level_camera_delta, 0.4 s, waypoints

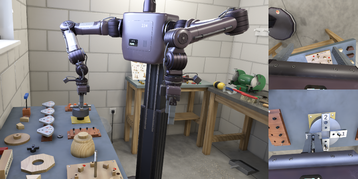R -282 438 1291, 0 100 0, -31 0 95, 7. L 154 299 822, 0 100 0, -6 0 -100, 110. Base. Camera 552, 2 25 97, 100 -7 0

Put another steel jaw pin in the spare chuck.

R500506499500500500493 L500500500 B500500500
